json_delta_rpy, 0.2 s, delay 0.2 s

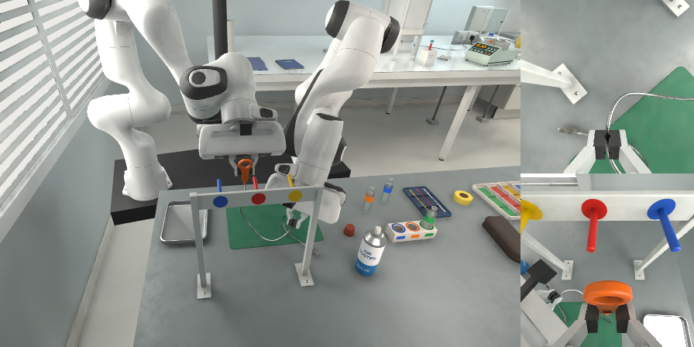R 544 -105 255, 73 -12 -67, -16 -99 0, 16. L 586 17 96, 34 -40 -86, -76 -65 0, 3. Camera 1119 -269 663, -77 27 -57, 31 95 3

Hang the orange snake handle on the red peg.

{"right": {"position": {"x": 15.5, "y": 0.1, "z": -2.1}, "grip": 0.00}, "left": {"position": {"x": 5.2, "y": -0.5, "z": -10.3}, "grip": 0.00}}
